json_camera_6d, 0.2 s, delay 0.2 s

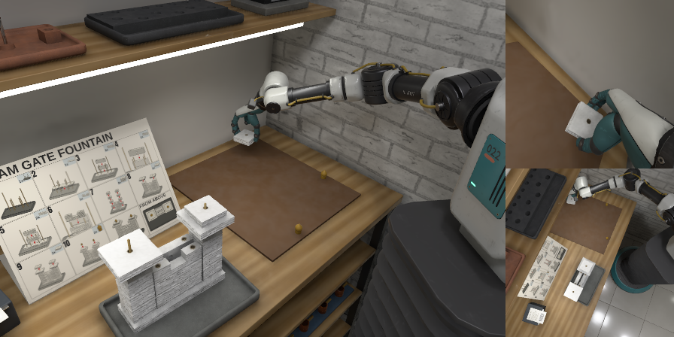R -21 -113 1379, 1 84 54, -82 -31 49, 59, tips 15 10 124, 23 84 125, 6 84 125, -10 43 56, -22 41 51. Base. Camera 1575, 6 -83 -56
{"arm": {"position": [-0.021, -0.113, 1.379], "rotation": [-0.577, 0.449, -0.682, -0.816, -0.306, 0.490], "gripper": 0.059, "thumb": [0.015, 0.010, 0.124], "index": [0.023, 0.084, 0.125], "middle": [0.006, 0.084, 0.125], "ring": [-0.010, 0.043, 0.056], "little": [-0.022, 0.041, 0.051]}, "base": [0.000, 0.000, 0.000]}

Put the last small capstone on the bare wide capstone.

{"arm": {"position": [-0.064, -0.083, 1.280], "rotation": [-0.389, 0.499, -0.774, -0.920, -0.168, 0.354], "gripper": 0.045, "thumb": [0.016, 0.031, 0.122], "index": [0.023, 0.073, 0.124], "middle": [0.006, 0.074, 0.123], "ring": [-0.010, 0.044, 0.056], "little": [-0.021, 0.041, 0.051]}, "base": [0.000, 0.000, 0.000]}
